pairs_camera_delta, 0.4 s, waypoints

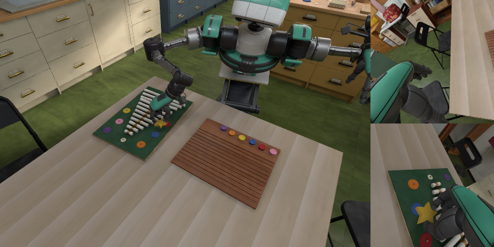R -109 -14 973, 0 71 70, -99 12 -12, 12, tips 16 30 124, 15 69 126, 6 45 62, -10 42 56, -22 42 51. L 595 -116 763, -2 71 70, 8 -70 71, 96, tips 15 12 123, 21 -106 124, 4 -106 125, -13 -107 122, -28 -104 102. Base. Camera 760, 2 -71 -70

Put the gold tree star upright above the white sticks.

R: position x=-124 y=+27 z=-16 rotation rx=-0.8 ry=+18.1 rz=+18.3 grip=-12 thumb thumb_x=+1 thumb_y=+13 thumb_z=-4 index index_x=+2 index_y=-14 index_z=-4 middle middle_x=+0 middle_y=-1 middle_z=+1 ring ring_x=+0 ring_y=+0 ring_z=+0 little little_x=+1 little_y=-1 little_z=+1 | L: position x=+0 y=+0 z=+0
